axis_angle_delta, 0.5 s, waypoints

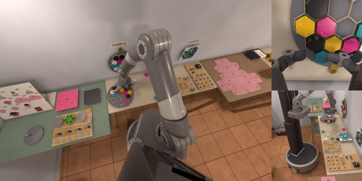R 383 418 47, 0 4 -100, -55 84 3, 47, tips 0 -36 158, 30 124 158, 0 34 160, -30 121 160. Base. Head 19 64. Camera -2 177 878, 41 14 -90, 32 -95 0

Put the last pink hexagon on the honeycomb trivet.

position: 16.8 -10.5 -0.5; rotation: 0.81 -0.40 -0.42 1.9; gripper: 4.7; thumb: 0.0 0.0 0.0; index: 0.0 0.2 -0.2; middle: 0.0 0.1 0.0; ring: 0.0 0.3 -0.3
head: -0.1 -0.1
